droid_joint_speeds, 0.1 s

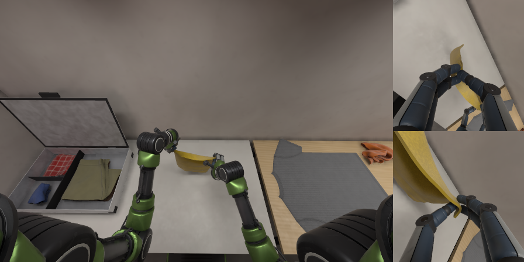R joints -18 -16 124 9 -85 36, 492 -105 271, 84 0 -55, 50 -43 76, 0, tips 0 -10 146, 12 5 147, -12 7 148. L joints -10 0 130 16 -79 152, 511 119 359, 26 0 -97, 75 -63 20, 0, tips 0 6 144, 12 -5 147, -12 -1 144. Torso joints 804. Base. Head 0 52. Camera 108 0 1003, 62 0 -79, 0 -100 0

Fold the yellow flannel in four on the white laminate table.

[-0.15, 0.12, 0.18, -0.30, -0.50, -0.19, 1.00, 0.000, 0.000, 0.000, 0.000, 0.000, 0.000, 0.000, 0.000, 0.000, 0.04, -0.26, 0.06, -0.15, 0.32, 0.26, 1.00, 0.000, 0.000, 0.000, 0.000, 0.000, 0.000, 0.000, 0.000, 0.000, 0.000, 0.000, 0.000, 0.00, 0.00, 0.00]
